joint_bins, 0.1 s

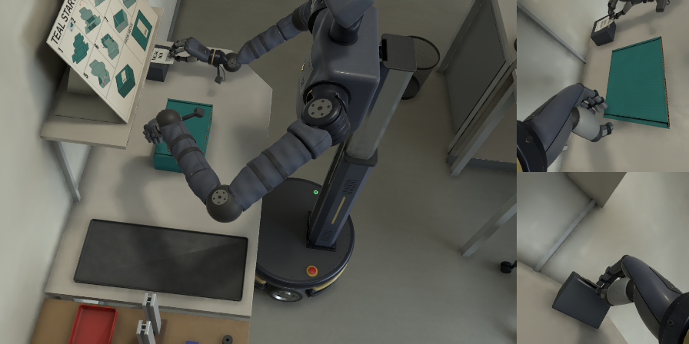R joints 8 44 -45 84 -93 -46 141, 581 -321 87, 87 -3 -50, 50 -2 87, 0, tips 15 40 124, 20 53 125, 4 54 125, -12 51 122, -27 51 109. L joints 62 44 -77 102 69 -58 1, 516 123 153, -8 11 -99, -57 81 14, 30, tips 15 -24 124, 21 -70 125, 4 -70 125, -13 -70 121, -28 -72 109. Torso joints 774. Base. Camera 262 1092 1531, -3 -55 -83, -99 -10 10

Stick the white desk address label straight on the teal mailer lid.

122 135 133 143 138 129 117 0 128 128 128 128 128 128 128 128 128 128 128 128 128 128 128 128 128 128 127 128 128 127 80 128 128 128 128 128 128 128 128 128 128 128 128 128 128 128 128 128 128 128
